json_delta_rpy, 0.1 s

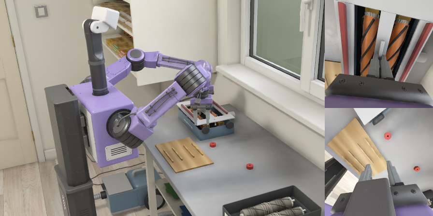R 471 -82 157, 0 0 -100, 87 -48 0, 42. L 623 154 102, -1 0 -100, 99 -13 -1, 7. Base. Camera -384 -1545 964, 38 84 -40, 90 -44 -6

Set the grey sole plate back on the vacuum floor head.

{"left": {"grip": 0.00}}
